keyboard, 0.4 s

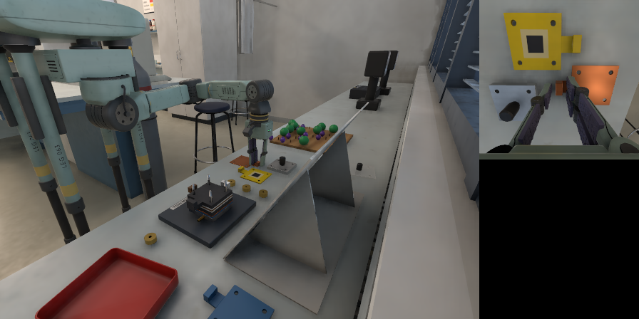R 64 362 784, 0 100 0, -82 0 57, 26. Base. Camera 386, 0 42 91, 100 1 0

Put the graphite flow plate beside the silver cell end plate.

> a10 r47 s19 q5
